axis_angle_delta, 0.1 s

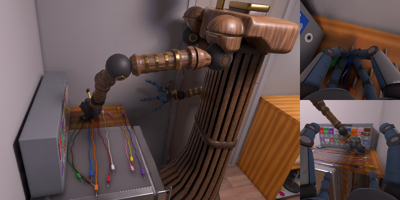R 318 -181 155, 88 45 17, 44 -59 -68, 195, tips 0 -110 179, 109 0 179, 0 109 179, -109 0 179. L 741 -123 26, 34 -64 -69, -39 -77 51, 18, tips 0 19 178, 17 0 177, 2 -19 178, -21 2 178. Base. Camera 485 1170 810, -11 -88 -45, -99 7 10

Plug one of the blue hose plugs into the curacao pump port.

right position: 0.0 0.0 0.0; rotation: 0.90 -0.40 -0.14 0.1; thumb: 0.0 0.0 0.0; index: 0.0 0.0 0.0; middle: 0.0 0.0 0.0; ring: 0.0 0.0 0.0
left position: 0.0 0.1 -0.2; rotation: -0.93 0.17 0.32 0.1; gripper: 0.0; thumb: 0.0 -0.4 -0.3; index: -0.6 0.0 -0.4; middle: -0.2 0.8 -0.5; ring: 0.9 -0.2 -0.5
base: 0.0 0.0 0.0
